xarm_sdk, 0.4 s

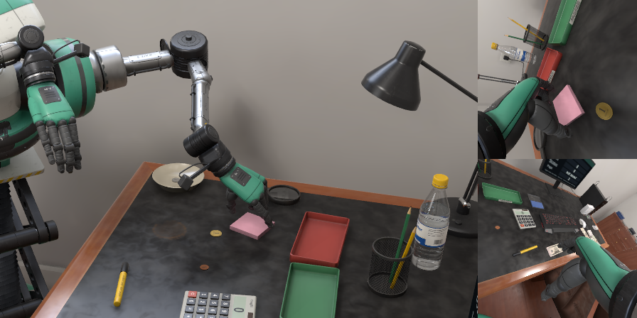R 469 45 274, 0 0 -100, 100 0 0, 96, tips 15 -12 123, 21 106 124, 4 106 125, -13 107 122, -28 104 102. L 522 466 30, -16 34 -93, -91 -41 0, 61, tips 15 5 124, 15 -98 125, 6 -43 74, -10 -40 66, -21 -39 60. Camera 1802 -448 986, -73 50 -46, 55 84 4
right.set_servo_cartesian([468.6, 45.3, 274.2, -180.0, 0.0, 90.0])
right.set_gripper_position(850)
right.move_thumb(14.9, -12.0, 123.1)
right.move_index(21.1, 105.6, 124.2)
right.move_middle(3.9, 106.3, 125.3)
right.move_ring(-12.6, 106.7, 121.6)
right.move_little(-28.2, 104.3, 102.2)
left.set_servo_cartesian([522.5, 466.4, 30.3, 179.7, 22.1, -66.2])
left.set_gripper_position(544)
left.move_thumb(14.7, 5.5, 124.1)
left.move_index(14.5, -98.4, 125.3)
left.move_middle(6.1, -43.4, 73.9)
left.move_ring(-10.2, -40.3, 65.7)
left.move_little(-21.0, -39.4, 59.7)

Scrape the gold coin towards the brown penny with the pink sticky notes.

right.set_servo_cartesian([468.5, 45.3, 274.3, -180.0, 0.0, 90.0])
left.set_servo_cartesian([522.5, 469.6, 20.3, 179.7, 22.1, -66.2])
left.set_gripper_position(540)
left.move_thumb(14.5, 4.9, 124.6)
left.move_index(14.6, -98.6, 125.2)
left.move_middle(6.1, -44.0, 73.9)
left.move_ring(-10.2, -40.2, 65.7)
left.move_little(-21.0, -39.5, 59.3)
